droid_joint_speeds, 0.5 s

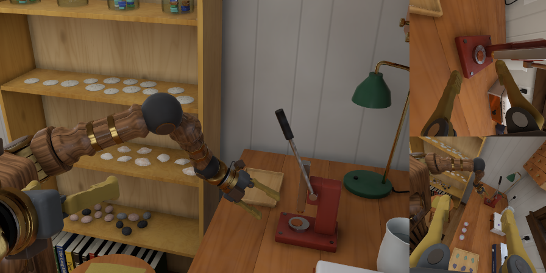R joints 144 52 69 108 -3 -48 115, 366 -61 1375, -3 95 -32, 98 9 18, 100. L joints 116 18 -40 94 136 -52 -46, 541 573 952, 81 16 -57, 56 10 82, 68. Torso joints 430. Camera 674 -478 1703, -26 85 -45, 96 29 0

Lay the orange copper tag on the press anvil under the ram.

[0.00, 0.00, 0.00, 0.00, 0.00, 0.00, 0.00, 0.00, 0.14, -0.05, -0.11, 0.21, -0.08, -0.09, -0.01, 0.00, 0.002]
